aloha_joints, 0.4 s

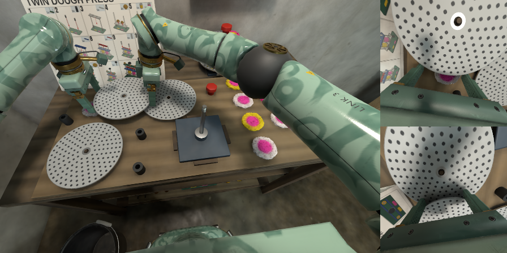R joints 100 -8 -84 44 -123 100 110, 619 78 50, -1 17 -99, -100 -2 1, 91. L joints 82 37 -55 79 115 -133 -6, 616 280 48, 0 2 -100, -100 -2 0, 92. Torso joints 190. Base. Head -7 56. Camera 207 -8 429, 55 -7 -83, -12 -99 0
[1.430, 0.641, -0.967, 1.382, 2.013, -2.329, -0.109, 0.83, 1.740, -0.145, -1.464, 0.771, -2.154, 1.744, 1.921, 0.83, 0.190, 0.000, 0.000, 0.000, -0.121, 0.981]

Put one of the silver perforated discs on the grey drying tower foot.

[1.522, 0.650, -1.038, 1.472, 2.163, -2.372, 0.044, 0.83, 1.766, -0.026, -1.405, 0.997, -2.193, 1.823, 1.994, 0.83, 0.189, 0.000, 0.000, 0.000, -0.121, 0.981]
